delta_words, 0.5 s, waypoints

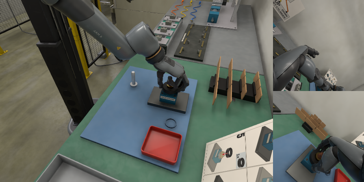R 114 429 474, 0 100 -1, 98 0 -20, 49, tips 16 14 124, 27 80 124, 6 79 124, -13 42 57. L 83 224 1069, -6 -17 -98, -100 0 6, 96, tips 17 13 122, 29 -106 124, 6 -107 125, -18 -107 121. Base. Camera 1379, -2 69 72, 100 3 0

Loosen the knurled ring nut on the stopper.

R right 1 up 1 near 2 ccw 61 close 15t503531493i499484497m500486497r500499501 L right 0 B500500500
